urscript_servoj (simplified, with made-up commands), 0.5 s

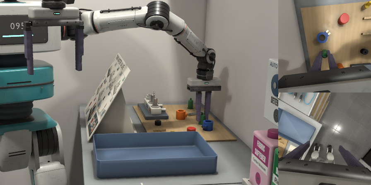R joints 116 6 -91 76 115 -97 72, 440 23 332, 0 0 -100, 0 -100 0, 128. L joints 106 43 122 71 60 55 62, 227 716 36, 0 0 -100, -29 -96 0, 22. Torso joints 383. Base. Camera 1617 -382 566, -84 48 -24, 49 87 2
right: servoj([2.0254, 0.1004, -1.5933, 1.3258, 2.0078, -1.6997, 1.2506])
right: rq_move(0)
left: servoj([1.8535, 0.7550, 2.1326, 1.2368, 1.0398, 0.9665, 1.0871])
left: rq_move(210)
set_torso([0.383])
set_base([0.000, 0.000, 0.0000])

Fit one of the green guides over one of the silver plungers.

left: servoj([2.0738, 0.6555, 1.9345, 1.5280, 1.0480, 0.9659, 0.9077])
left: rq_move(255)
set_base([0.000, 0.000, 0.0002])
